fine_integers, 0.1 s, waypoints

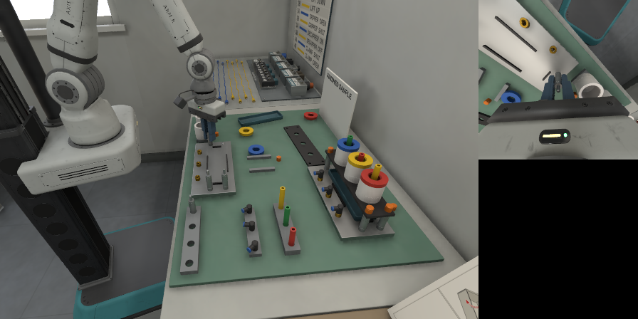R 393 -116 879, 0 0 -100, -54 84 0, 13. Base. Camera 260 -814 1302, 25 76 -59, 94 -33 -3
39285,-11646,87883,8796,-30156,-54,1297,0,0,0

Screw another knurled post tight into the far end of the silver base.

39310,-11665,87882,4386,-31110,-54,814,-15,0,0
